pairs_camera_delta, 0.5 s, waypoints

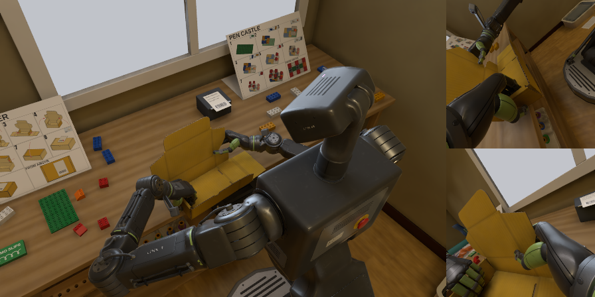R -33 7 1332, -81 56 -16, -58 -74 36, 13, tips 17 39 121, 21 68 125, 4 65 125, -13 65 122, -28 67 109. L -133 200 1250, -4 64 77, -78 46 -42, 19, tips 15 -32 123, 21 -66 125, 4 -67 124, -12 -69 121, -27 -66 109. Base. Camera 1082, 0 -68 -73

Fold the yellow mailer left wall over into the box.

R: position x=+26 y=-14 z=+5 rotation rx=+0.1 ry=+0.0 rz=+0.1 grip=+20 thumb thumb_x=-2 thumb_y=-16 thumb_z=+3 index index_x=-1 index_y=+3 index_z=+0 middle middle_x=+0 middle_y=+5 middle_z=+1 ring ring_x=+0 ring_y=+6 ring_z=+0 little little_x=+1 little_y=+6 little_z=+0 | L: position x=-2 y=+1 z=-2 rotation rx=-0.1 ry=+0.0 rz=+0.0 grip=-19 thumb thumb_x=+2 thumb_y=-18 thumb_z=-5 index index_x=-1 index_y=+13 index_z=-3 middle middle_x=+1 middle_y=+7 middle_z=-1 ring ring_x=+0 ring_y=+3 ring_z=+0 little little_x=+0 little_y=+2 little_z=+0 | base forward=+0 left=+0 turn_left=+0.0
